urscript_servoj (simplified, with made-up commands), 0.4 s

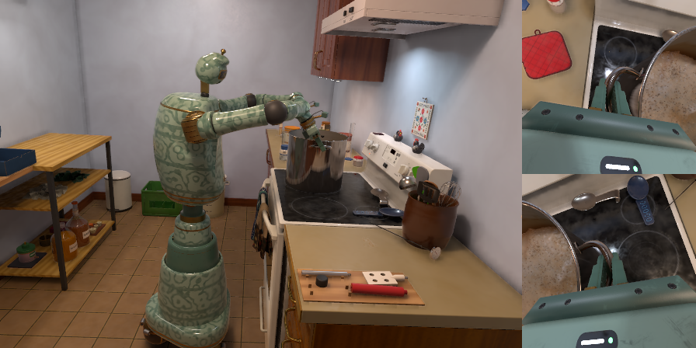R joints 112 14 -100 86 -135 92 52, 599 -39 240, 57 -5 -82, -9 -100 0, 11. L joints 107 55 -94 87 -122 77 8, 631 344 238, 57 -5 -82, -8 -100 1, 11. Torso joints 373. Base. Camera 261 -1596 597, 4 95 -30, 100 -2 6
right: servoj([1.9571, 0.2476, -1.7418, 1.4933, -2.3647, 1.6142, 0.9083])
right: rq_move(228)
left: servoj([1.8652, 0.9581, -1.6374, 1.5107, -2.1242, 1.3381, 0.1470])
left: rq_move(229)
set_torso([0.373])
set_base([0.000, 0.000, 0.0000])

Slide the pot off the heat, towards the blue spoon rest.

right: servoj([1.9650, 0.2986, -1.7445, 1.5470, -2.3695, 1.6194, 0.9213])
right: rq_move(255)
left: servoj([1.8734, 0.9463, -1.6391, 1.5491, -2.1453, 1.3552, 0.1869])
left: rq_move(254)
set_base([0.000, 0.000, 0.0020])
